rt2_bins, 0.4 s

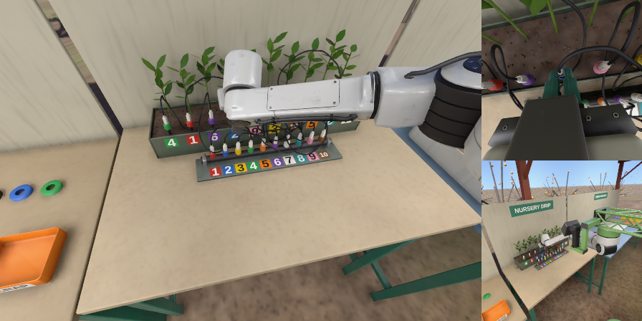R 1031 92 155, 59 -1 -81, -1 -100 0, 11. Base. Head -12 50. Camera 517 179 537, 63 -13 -77, -21 -98 0

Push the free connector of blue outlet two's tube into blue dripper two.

0 127 128 112 128 134 128 255 128 128 128 128 128
